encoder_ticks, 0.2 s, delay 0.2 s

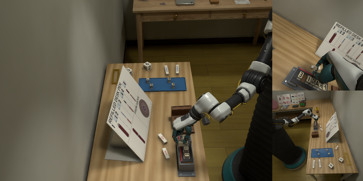R joints 42 -12 57 -31 -66 54, 670 -164 138, 13 14 -98, 76 -65 1, 6, tips 15 33 124, 16 64 125, 6 45 62, -10 43 55, -22 42 51. Torso joints 416. Base. Camera 1350 467 1237, -44 -62 -65, -79 62 -5
2526,1915,2694,1695,1294,2659,6,15,33,124,16,64,125,6,45,62,-10,43,55,-22,42,51,416,0,0,2048

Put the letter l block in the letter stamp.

2523,1874,2668,1653,1294,2683,0,16,43,121,16,54,122,6,45,62,-10,44,55,-21,41,52,416,0,0,2048
